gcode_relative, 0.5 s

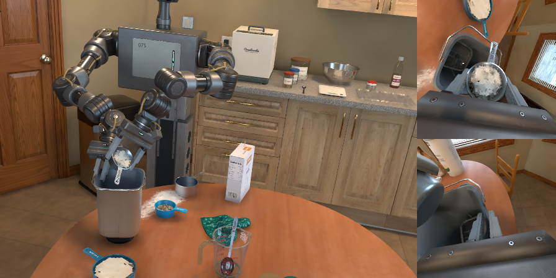R 738 31 205, 78 10 -62, 13 -99 0, 12. L 747 109 283, 41 -39 -83, 49 -67 56, 73. Camera 1870 606 868, -91 -18 -38, -23 97 8

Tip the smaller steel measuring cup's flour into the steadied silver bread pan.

T1 G91 G1 X0.0 Y0.0 Z0.0 A0.0 B0.0 C0.0 S0.0
T2 G91 G1 X1.8 Y-6.4 Z9.6 A-15.6 B4.9 C11.0 S63.1
